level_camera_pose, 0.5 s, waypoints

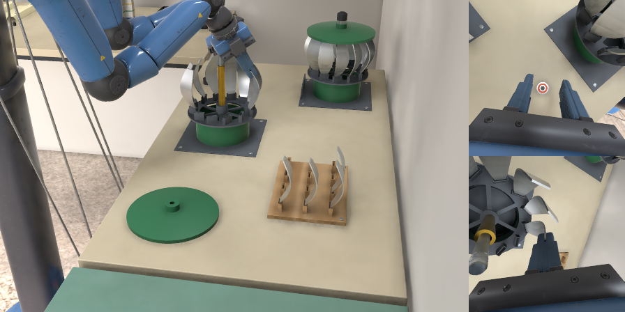R 34 554 1405, 46 88 13, 84 -48 25, 1. L -14 648 1632, 26 86 -43, -85 -1 -52, 46. Base. Camera 750, -1 50 87, 100 1 0
R508639601546588513584452525001 L497662658526586457415499448046 B500500500

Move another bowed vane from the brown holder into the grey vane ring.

R509639604543588520580453536013 B499500500
